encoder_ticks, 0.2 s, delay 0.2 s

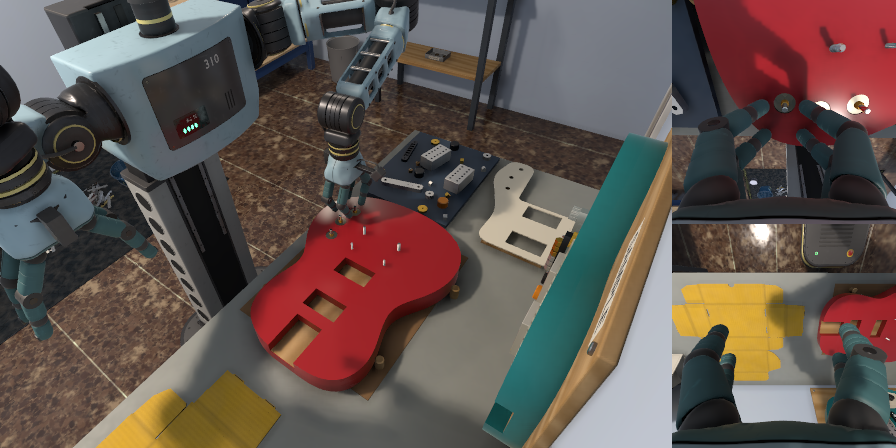R joints 0 108 28 114 -62 107 122, 354 -361 321, 0 0 -100, 0 100 0, 112, tips 19 -66 131, 19 66 131, -19 66 131, -19 -66 131. L joints 99 45 -112 129 -95 73 -6, 346 123 59, 0 0 -100, 0 -100 0, 30, tips 19 23 131, 19 -23 131, -19 -23 131, -19 22 131. Torso joints 680. Base. Camera 777 -415 684, -47 53 -71, 80 60 -7
2043,3273,2371,3340,1348,3262,3441,112,19,-66,131,19,66,131,-19,66,131,-19,-66,131,3174,2555,770,3512,963,2884,1975,30,19,23,131,19,-23,131,-19,-23,131,-19,22,131,680,0,0,2048

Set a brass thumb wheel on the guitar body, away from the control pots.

2044,3273,2371,3341,1348,3262,3441,112,19,-66,131,19,66,131,-19,66,131,-19,-66,131,3204,2602,790,3531,1007,2912,1956,30,19,24,130,19,-24,131,-19,-23,131,-19,23,131,680,0,0,2048
